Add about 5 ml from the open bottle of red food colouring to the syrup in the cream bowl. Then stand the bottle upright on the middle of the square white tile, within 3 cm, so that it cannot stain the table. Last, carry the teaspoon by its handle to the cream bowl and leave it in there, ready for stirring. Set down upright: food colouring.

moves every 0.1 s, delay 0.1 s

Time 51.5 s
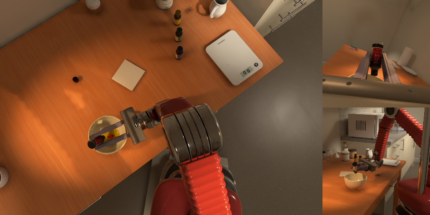C578 R440712263410491458462474589030

hold
hold
hold
hold
hold
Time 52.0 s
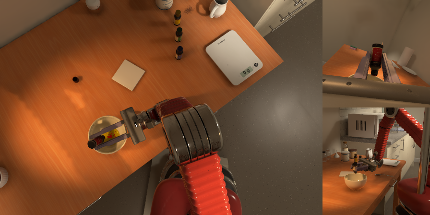C578 R440712263410491458462474589030

hold
hold
hold
hold
hold
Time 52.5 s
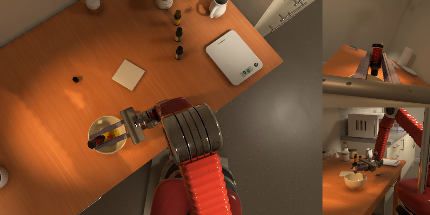C578 R440712263410491458462474589030

hold
hold
hold
hold
hold
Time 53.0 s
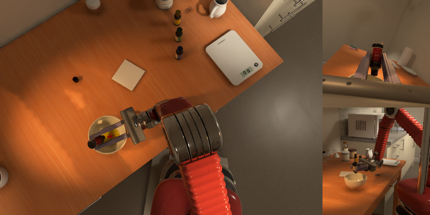C578 R440712263410491458462474589030

hold
hold
hold
hold
hold
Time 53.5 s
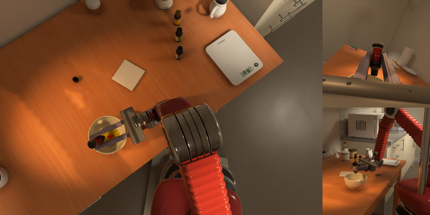C578 R440712263410491458462474589030

hold
hold
hold
hold
hold
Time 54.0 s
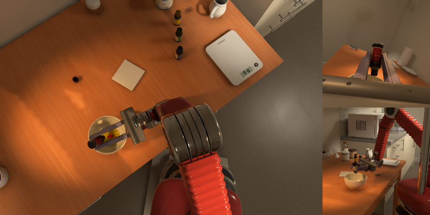C578 R440712263410491458462474589030

hold
hold
hold
hold
hold
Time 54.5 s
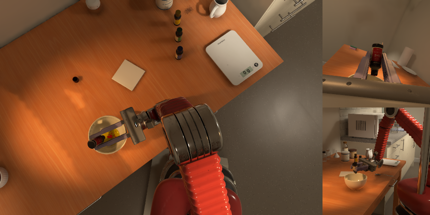C578 R440712263410491458462474589030

hold
hold
hold
hold
hold
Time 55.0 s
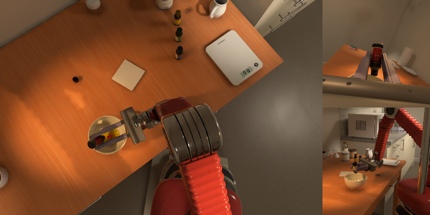C578 R440712263410491458462474589030

hold
hold
hold
hold
hold
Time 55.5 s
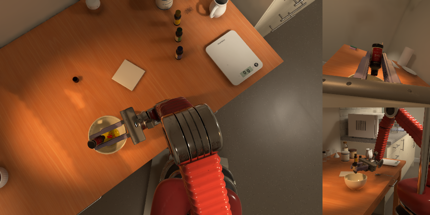C578 R440712263410491458462474589030

hold
hold
hold
hold
hold
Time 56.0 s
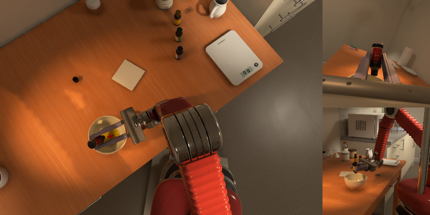C578 R440712263410491458462474589030

hold
hold
hold
hold
hold
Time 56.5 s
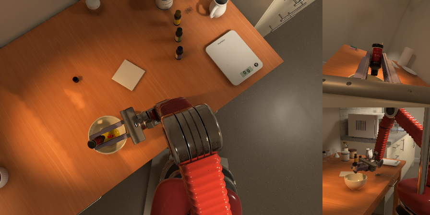C578 R440712263410491458462474589030

hold
hold
hold
hold
hold
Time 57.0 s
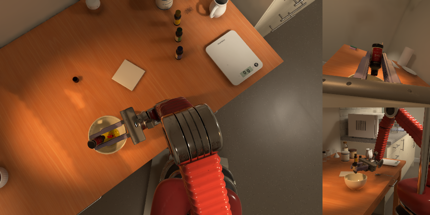C578 R440712263410491458462474589030

hold
hold
hold
hold
hold
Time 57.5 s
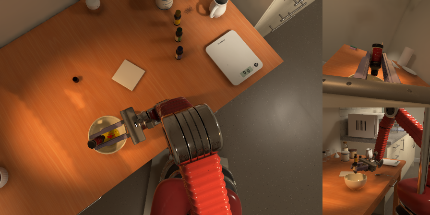C578 R440712263410491458462474589030

hold
hold
hold
hold
hold
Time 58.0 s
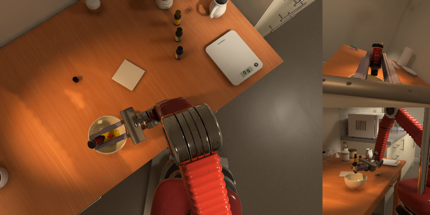C578 R440712263410491458462474589030

hold
hold
hold
hold
hold
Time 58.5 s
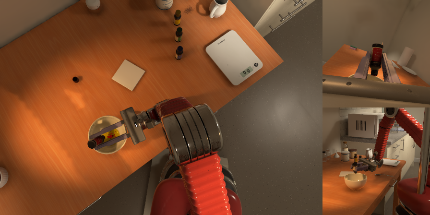C578 R440712263410491458462474589030

hold
hold
hold
hold
hold
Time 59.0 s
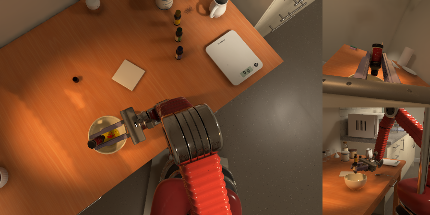C578 R440712263410491458462474589030

hold
hold
hold
hold
hold
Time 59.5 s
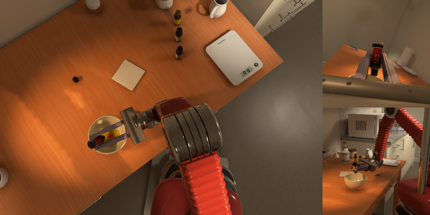C578 R440712263410491458462474589030

hold
hold
hold
hold
hold
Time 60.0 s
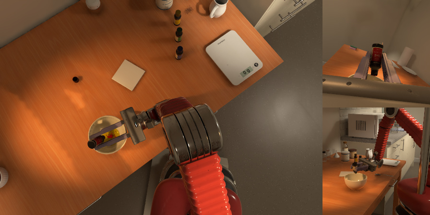C578 R440712263410491458462474589030

hold
hold
hold
hold
hold
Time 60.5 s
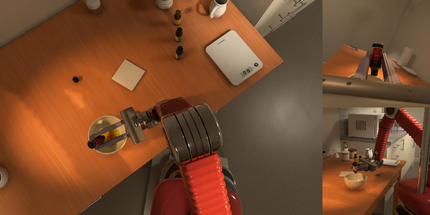C578 R440712263410491458462474589030

hold
hold
hold
hold
hold
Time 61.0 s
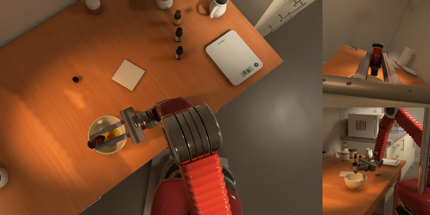C578 R440712263410491458462474589030

hold
hold
hold
hold
hold
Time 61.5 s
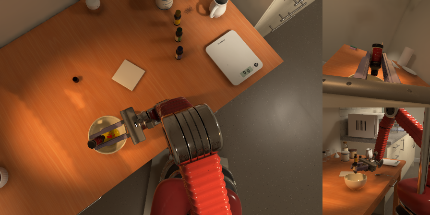C578 R440712263410491458462474589030

hold
hold
hold
hold
hold
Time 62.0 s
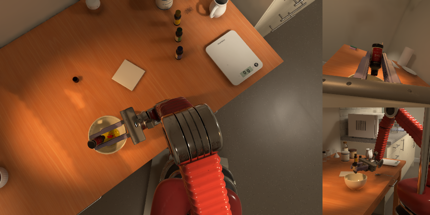C578 R440712263410491458462474589030

hold
hold
hold
hold
hold
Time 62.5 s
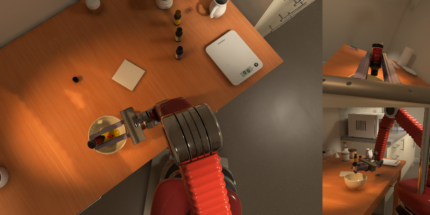C578 R440712263410491458462474589030

hold
hold
hold
hold
hold
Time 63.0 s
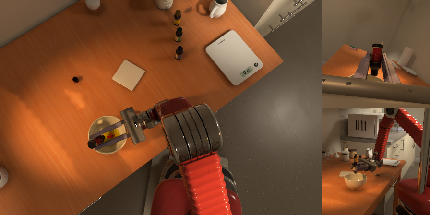C578 R440712263410491458462474589030

hold
hold
hold
hold
hold
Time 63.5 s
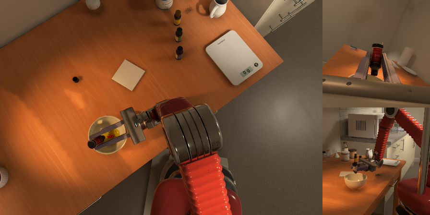C578 R440712263410491458462474589030

hold
hold
hold
hold
hold
